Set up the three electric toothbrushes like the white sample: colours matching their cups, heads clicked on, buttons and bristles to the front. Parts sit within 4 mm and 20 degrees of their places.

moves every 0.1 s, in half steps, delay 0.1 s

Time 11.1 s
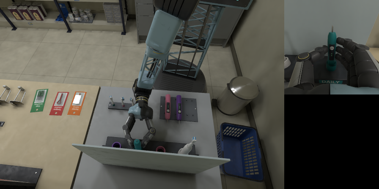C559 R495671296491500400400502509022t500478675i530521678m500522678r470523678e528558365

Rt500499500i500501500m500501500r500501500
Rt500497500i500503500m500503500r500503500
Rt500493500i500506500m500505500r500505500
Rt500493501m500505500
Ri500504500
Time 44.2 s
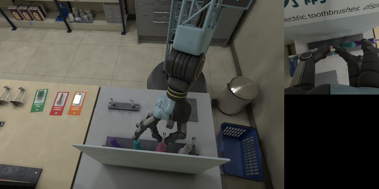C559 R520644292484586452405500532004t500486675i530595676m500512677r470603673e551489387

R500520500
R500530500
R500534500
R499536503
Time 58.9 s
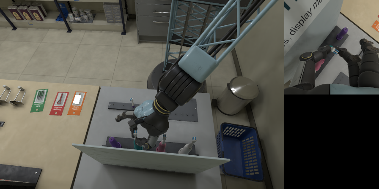C559 R496647294456587477451498587004t500486674i530595677m500514677r470595677e592513368

Rm500501500
hold
Rt500500499m500500499
Rt500497499m500501499
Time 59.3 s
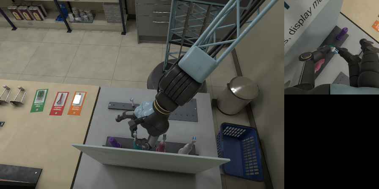C559 R496647294456587477451498587009t500484675i530595677m500517678r470595677e592513368

Rt500491500i500510495m500506500r500510495
Rt500488501i500517491m500509501r500517491
Rt500492501i500521487m500507501r500522486
Ri500519487r500518487
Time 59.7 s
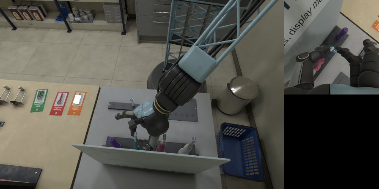C559 R496647294456587477451498587024t500476675i530607671m500523678r470607671e592513368

Rm500501500
R501496502500498500500i500508493r500508493
R505486504500496500500i500504496r500505496
R512474511500490500500i500503497
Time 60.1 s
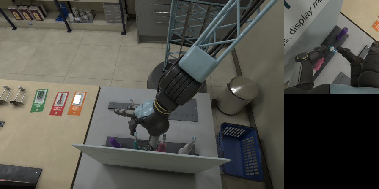C559 R496647294456587477450498587027t500474675i530621660m500525678r470622659e592512368

R517464523500482500500i500505496
R513472536499476498500i500504496m500499500
R502490548499476498500t500504499i500502498m500493498r500497502
R495508555501476497500t500500501i500501499m500498500r500500499
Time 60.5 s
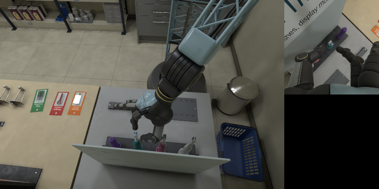C559 R499641299459587471440499580027t500474675i530623658m500524678r470624657e587501374

R492516555502476499500t500505499i500498502m500493498r500498502
R491516553499478498500t500499501i500501499m500503501r500502498
R488518552499480498500
R487518551501480497500r500501499
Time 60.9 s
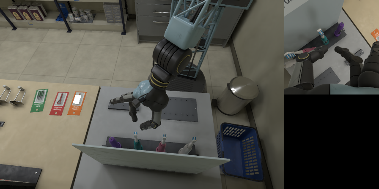C559 R498644308464587466429498571020t500476675i530623659m500519677r470623658e568490383

R489520550501480497500
R488520552501480497500e400486544
R487524558499478498500e405492544
R488524560499478498500e407496544
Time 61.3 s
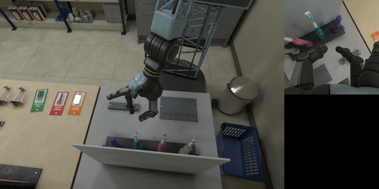C559 R495648320470587461419498559025t500475676i530624657m500523678r470625657e548486391

R486524563499476498500e405498548
R483526570501472497500e404502551
R481530578501470497500e405508552
R480534584501468497500e406512554
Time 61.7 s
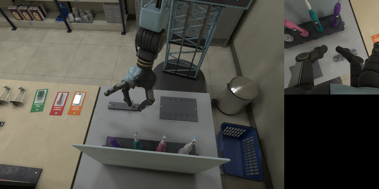C559 R492653332478587456410499543025t500475676i530624657m500523678r470624657e531485400

R480536588499466498500e410516552
R480536588499466498500e415520549
R480538588501466497500e412524555
R482538577501464497500e407528563
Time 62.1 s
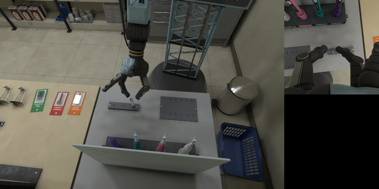C559 R489660349489587451402499521025t500475676i530624657m500523678r470624657e514488409

R484536557501464497500e408534568
R489534535501466497500e416536562
R494526513501474497500e433532552
R499516503499484498500e453524539
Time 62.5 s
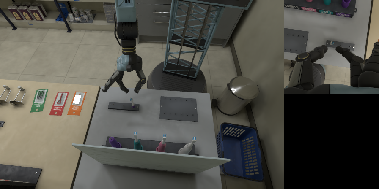C559 R486667359502587451400500497025t500475676i530624657m500523678r470624657e497494421

hold
hold
hold
hold
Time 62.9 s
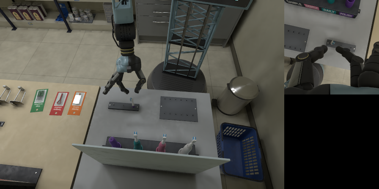C559 R486668359504587450400501493025t500475676i530625657m500523678r470624657e492497425

R500510496
R500522493
R500540486
R500552481
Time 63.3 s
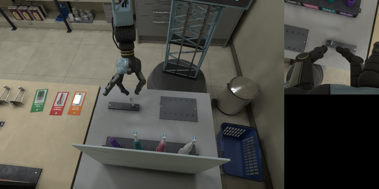C559 R486671358504587450400501493025t500475676i530625657m500523678r470624657e491499424

R501560478
R502558480
R501550483
R501540487
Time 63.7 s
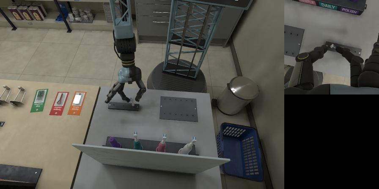C559 R486682354505587450400501493025t500475676i530625657m500523678r470624657e489508416

R501526490
R501516494t500502500m500499500
R499508498t500505500m500496500
Rt500505500
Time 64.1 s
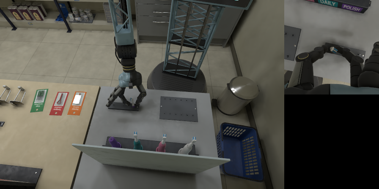C559 R487687353504587450400501493024t500475676i530625657m500523678r470624657e488514412

R499500498t500505500m500495500
Rt500505500m500495500
Rt500505500
Rt500505500m500495500
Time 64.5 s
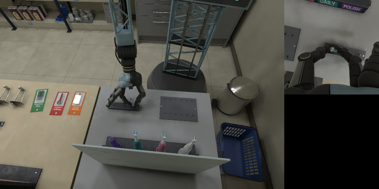C559 R487688352504587450400501493014t500481676i530625657m500518678r470624657e488515411

Rt500505500m500495500
Rt500501500m500499500
Rt500511495i500497503m500483492r500497503
Rt500522489i500493506m500467482r500493506
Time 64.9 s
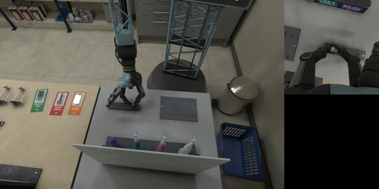C559 R486687352504587450400501493009t500484676i530624657m500516679r470624657e489515411

Rt500529483i500493506m500457472r500493506
R500496500t500528484i500492506m500458473r500492506
R500488500t500528485i500492506r500492506e502490503
R499476498i500492506r500492506e507478507
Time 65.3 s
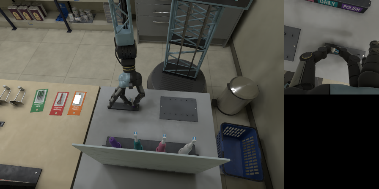C559 R486687352504587450400501493004t500487675i530616664m500514677r470616664e489514411

R500460496500502500500i500492505m500457473r500492505
R498452485500508500500i500492505r500492505
R492446469500518500500i500492505r500492505
R488448455500528500500i500492505r500492505
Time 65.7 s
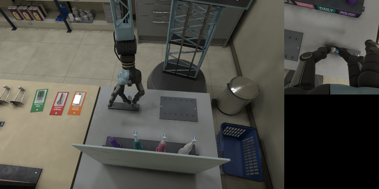C559 R486679351502587450400501497004t500487675i530606670m500514677r470606671e491508413

R485448443500534500500
R485448439500538500500
R484448437498540501500
R483448435499540503500
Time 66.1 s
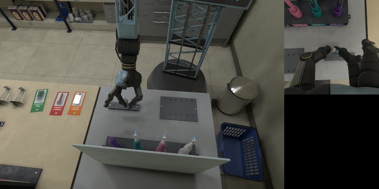C559 R483669339491587451402502521004t500487675i530600675m500514677r470600675e502500408

R483450435501538502500
R483448435501538502500
R482450438501540502500
R483448435499540503500
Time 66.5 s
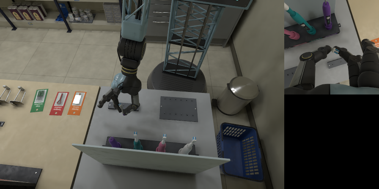C559 R479659327478587455411502546004t500487675i530600675m500514677r470600675e517494400

R482448433499540503500
R480448435499538503500
R481448436501538502500
R483450435501540502500
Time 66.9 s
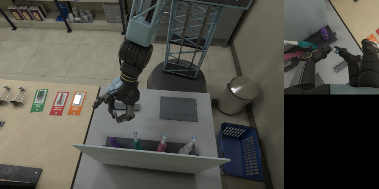C559 R475649314467587462427502568004t500487675i530600675m500514677r470600675e536492390

R484452434501540502500
R486462436500538504500e595538445
R486474440500534504500e580548447
R488490451500528504500
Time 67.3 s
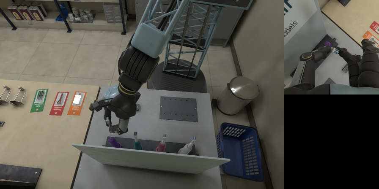C559 R472640302458587473447501585004t500487675i530600675m500514677r470599675e555496380

R494500464501520502500
R497504481
hold
hold
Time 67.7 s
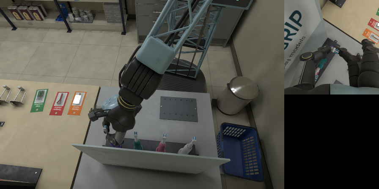C559 R471640296455587479458500591004t500487675i530600675m500514677r470599675e563504373

R500500500498500501500
R500500500
hold
hold
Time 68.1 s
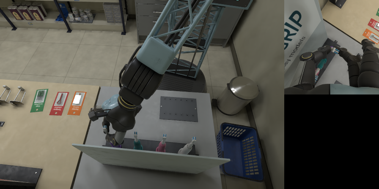C559 R471640296455586478458501591004t500487675i530600675m500514677r470599675e563505373

hold
R500502500503502501500
R500506500
R502510499506502501500
R503514501506502501500
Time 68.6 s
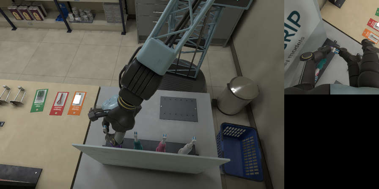C559 R470640296454586479459500591004t500487675i530600675m500514677r470599675e564506372

R503514501
R501516502503500501500
R498512501
R498510501
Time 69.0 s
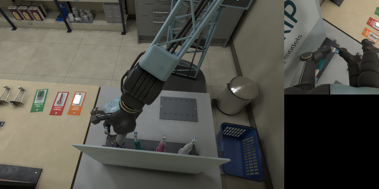C559 R471643296453587482459497591004t500487675i530600675m500514677r470599675e566509370

hold
hold
hold
R500508500
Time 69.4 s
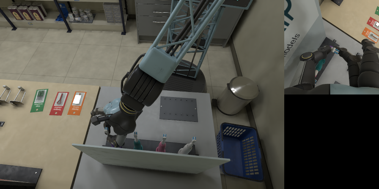C559 R471645296453587482459497591004t500487675i530600675m500514677r470599675e565510370

R500516500
R500526500
R500532500
R500536500
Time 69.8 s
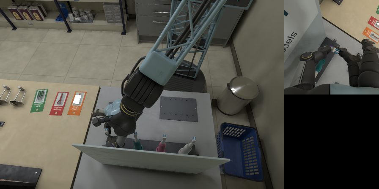C559 R471647296453587482459497591004t500487675i530600675m500514677r470599675e565511369

R500536500
R499538503
R499534503
R499520503
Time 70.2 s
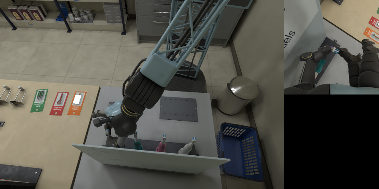C559 R471648295453586481459497591004t500487674i530600675m500515677r470599675e566513368

R499508503
R499498503
R498490501
R498490501
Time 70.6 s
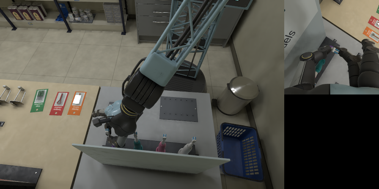C559 R471648296453587482459497591004t500487675i530600675m500514677r470599675e566512369

hold
hold
hold
R500502500
R500504500t500521489m500467482
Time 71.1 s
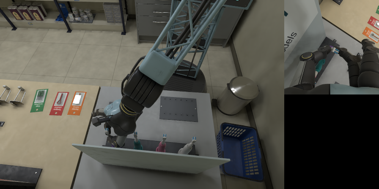C559 R471647296453587482459497591004t500487675i530600675m500514677r470599675e566511369

Rt500507497m500488495
Rt500499500m500499500
Rm500501500
hold
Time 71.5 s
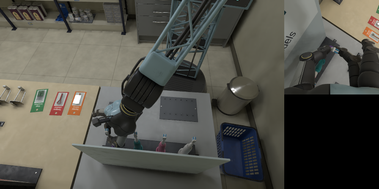C559 R471647296453587482459497591007t500485675i530600675m500515678r470599675e565511369

Rt500500499m500500499
Rt500497499m500501499
Rt500491500i500508495m500506500r500508495
Rt500488500i500514491m500509500r500514491
Rt500491501i500515490m500507501r500519487
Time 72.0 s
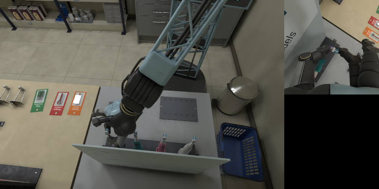C559 R471647296453587482459497591013t500482675i530601674m500518677r470601674e565511369

Ri500515489r500515489
Rt500499501i500512490r500512491
Ri500509493r500507494
hold
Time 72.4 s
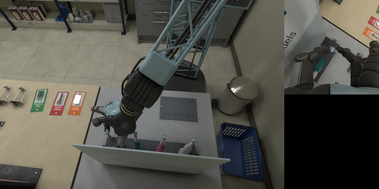C559 R471647296453587482459497591028t500473675i530619662m500525678r470620661e566511369

Ri500503498r500502498
hold
R506498501
R512494504
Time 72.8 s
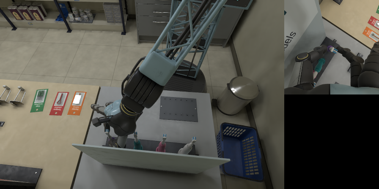C559 R471647296453587482459497591028t500474676i530625657m500525678r470624657e566511369

R525488510
R540482515
R546472521t500496500m500503500
R542460526t500493500m500507500
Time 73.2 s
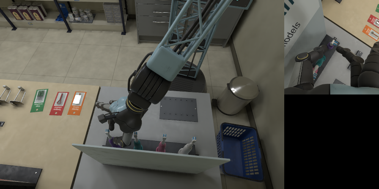C559 R476645298453587482459497591028t500474676i530625657m500525678r470624657e569508370

R525444532t500490500m500510500
R505428537t500491500
R488422545t500494500
R480426551
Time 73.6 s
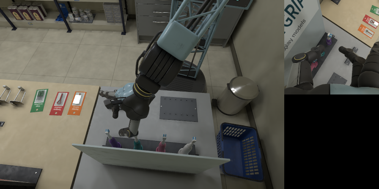C559 R480633305453586482459497591047t500464676i530625657m500534678r470624657e575498376

R474444556e478442547
R471472563e472456539
R472496558
R480508543
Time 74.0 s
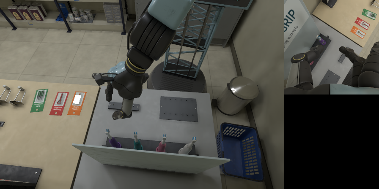C559 R475623316453587482459497591050t500462676i530625657m500535678r470624657e572487385

R492508524
R497504511
hold
hold
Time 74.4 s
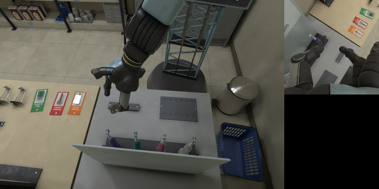C559 R474625321453587482459497591050t500462676i530625657m500535678r470624657e570485387

hold
hold
hold
hold
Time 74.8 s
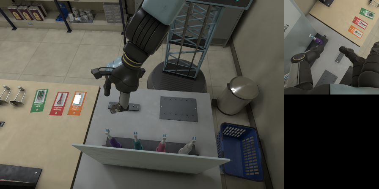C559 R473624321453587482459497591050t500462676i530625657m500535678r470624657e570485387

hold
hold
hold
hold
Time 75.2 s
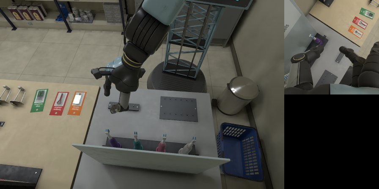C559 R473624321453587482459497591050t500462676i530625657m500535678r470624657e570485387

done
